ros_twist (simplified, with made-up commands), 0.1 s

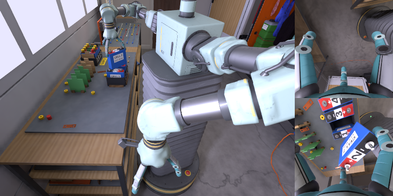R 300 -427 285, -1 0 -100, -40 92 0, 142, tips 0 -112 126, 75 36 143, -66 35 147. L 334 417 235, 0 0 -100, 0 -100 0, 142, tips 0 82 147, 71 -41 147, -71 -41 147. Base. Camera 438 640 729, -27 -72 -64, -94 34 1

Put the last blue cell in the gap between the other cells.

right_twist: {linear: {x: -0.023, y: -0.064, z: -0.005}, angular: {x: -0.04, y: 0.00, z: -0.71}}
right_gripper: {position: 0.142}
right_thumb: {thumb_x: 0.000, thumb_y: 0.000, thumb_z: 0.000}
right_index: {index_x: 0.000, index_y: 0.000, index_z: 0.000}
right_middle: {middle_x: 0.000, middle_y: 0.000, middle_z: 0.000}
left_twist: {linear: {x: 0.000, y: 0.000, z: 0.000}, angular: {x: 0.00, y: 0.00, z: 0.00}}
left_gripper: {position: 0.142}
left_thumb: {thumb_x: 0.000, thumb_y: 0.000, thumb_z: 0.000}
left_index: {index_x: 0.000, index_y: 0.000, index_z: 0.000}
left_middle: {middle_x: 0.000, middle_y: 0.000, middle_z: 0.000}
cmd_vel: {linear: {x: 0.000, y: 0.000}, angular: {z: 0.00}}
